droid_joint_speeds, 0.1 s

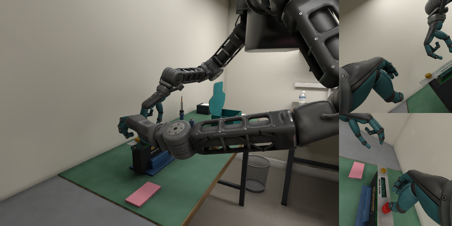R joints 38 27 -74 105 25 -58 33, 440 35 172, 0 1 -100, 73 68 0, 30, tips 15 24 124, 24 69 125, 6 69 125, -10 40 66. L joints -34 25 4 111 138 -19 -118, 427 271 197, 69 -28 -66, -61 26 -75, 50, tips 15 -14 124, 24 -79 125, 6 -79 125, -10 -40 66. Torso joints 624. Base. Camera 125 817 432, 28 -93 -24, -96 -29 -1

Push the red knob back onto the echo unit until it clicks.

[-0.05, -0.02, -0.02, -0.08, -0.05, 0.09, -0.01, 0.69, 0.000, 0.000, 0.000, 0.000, 0.000, 0.000, 0.000, 0.000, 0.000, 0.000, 0.000, 0.000, -0.01, 0.00, 0.01, 0.01, 0.00, 0.00, 0.00, 0.49, 0.000, 0.000, 0.000, 0.000, 0.000, 0.000, 0.000, 0.000, 0.000, 0.000, 0.000, 0.000, -0.001, 0.000, 0.000, 0.00]
